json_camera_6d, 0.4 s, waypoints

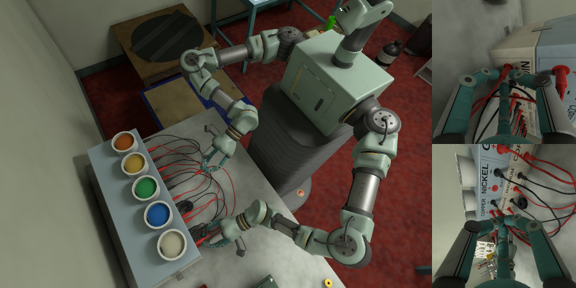R -41 87 874, -63 76 16, 60 35 72, 2, tips 0 -8 145, 9 3 146, -9 3 146. L -37 361 876, -82 52 24, -27 1 -96, 20, tips 0 18 147, 16 -9 146, -15 -8 147. Base. Camera 1788, 2 -48 -88
{"right": {"position": [-0.041, 0.087, 0.874], "rotation": [-0.486, -0.551, 0.679, 0.601, 0.354, 0.717], "gripper": 0.002, "thumb": [0.000, -0.008, 0.145], "index": [0.009, 0.003, 0.146], "middle": [-0.009, 0.003, 0.146]}, "left": {"position": [-0.037, 0.361, 0.876], "rotation": [0.497, 0.857, -0.135, -0.271, 0.006, -0.962], "gripper": 0.020, "thumb": [0.000, 0.018, 0.147], "index": [0.016, -0.009, 0.146], "middle": [-0.015, -0.008, 0.147]}, "base": [0.000, 0.000, 0.000]}

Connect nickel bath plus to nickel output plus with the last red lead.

{"right": {"position": [-0.041, 0.087, 0.874], "rotation": [-0.486, -0.550, 0.679, 0.601, 0.354, 0.717], "gripper": 0.000, "thumb": [0.000, -0.006, 0.145], "index": [0.004, 0.002, 0.144], "middle": [-0.004, 0.002, 0.143]}, "left": {"position": [-0.035, 0.359, 0.876], "rotation": [0.497, 0.857, -0.134, -0.271, 0.006, -0.963], "gripper": 0.021, "thumb": [0.000, 0.018, 0.147], "index": [0.015, -0.010, 0.146], "middle": [-0.017, -0.010, 0.147]}, "base": [0.000, 0.000, 0.000]}
